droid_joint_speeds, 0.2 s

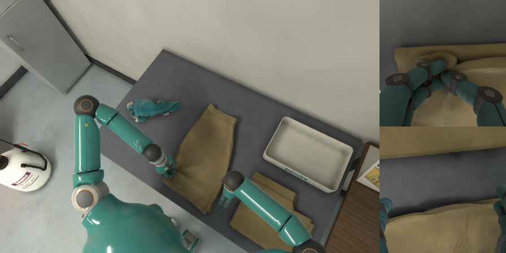R joints 119 77 -90 131 98 -77 -101, 392 -181 82, 0 -1 -100, -100 1 0, 126, tips 0 -75 145, 12 74 147, -12 74 146. L joints 129 67 -111 140 -94 49 97, 333 101 31, -1 -21 -98, 100 0 -1, 0, tips 0 6 146, 12 -5 147, -12 -3 147. Torso joints 395. Base. Camera 229 -203 1170, 28 29 -92, 53 -84 -10

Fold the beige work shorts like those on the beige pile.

[0.00, 0.00, 0.00, 0.00, 0.00, 0.00, -0.01, 0.00, 0.000, 0.000, 0.000, 0.000, 0.000, 0.000, 0.000, 0.000, 0.000, 0.02, -0.12, 0.00, -0.03, -0.01, 0.10, 0.10, 1.00, 0.000, 0.000, 0.000, 0.000, 0.000, 0.000, 0.000, 0.000, 0.000, 0.000, 0.000, 0.000, 0.00]
